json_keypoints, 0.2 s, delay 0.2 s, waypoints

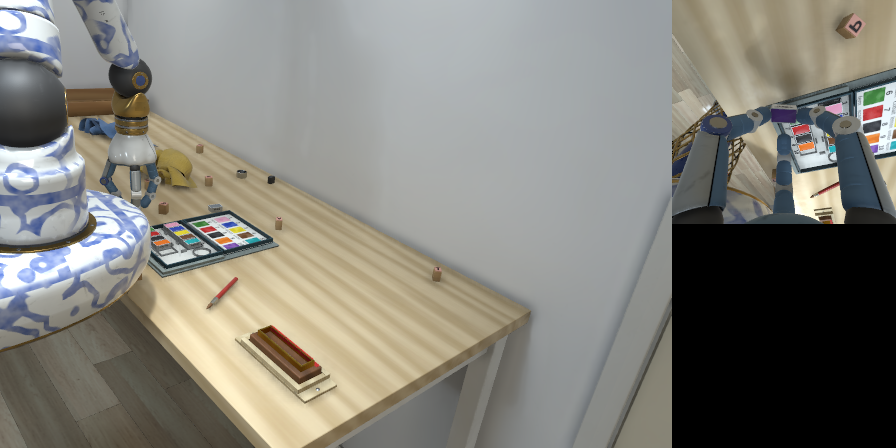R 300 234 68, 0 0 -100, 68 -73 0, 32, tips 0 -25 146, 20 13 146, -20 12 145. Base. Camera -121 -761 517, 65 65 -40, 74 -67 12
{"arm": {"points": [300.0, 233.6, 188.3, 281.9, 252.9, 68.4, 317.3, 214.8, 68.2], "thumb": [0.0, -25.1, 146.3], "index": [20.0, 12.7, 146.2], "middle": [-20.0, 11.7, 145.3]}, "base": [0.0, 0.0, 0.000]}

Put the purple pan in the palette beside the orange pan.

{"arm": {"points": [312.1, 138.9, 185.5, 295.4, 149.3, 65.7, 326.4, 128.1, 65.4], "thumb": [0.0, -23.2, 146.4], "index": [18.0, 8.7, 145.2], "middle": [-20.3, 11.8, 145.7]}, "base": [0.0, -0.1, 0.000]}
